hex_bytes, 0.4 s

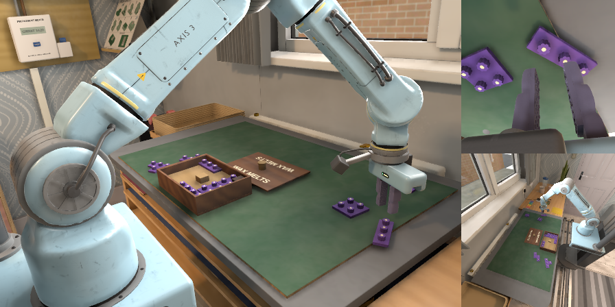R 269 367 626, -1 100 1, 28 1 -96, 22. Base. Camera 431, -3 37 93, 100 8 0

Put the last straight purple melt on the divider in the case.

82A7FF8A5800800800B1A800800800
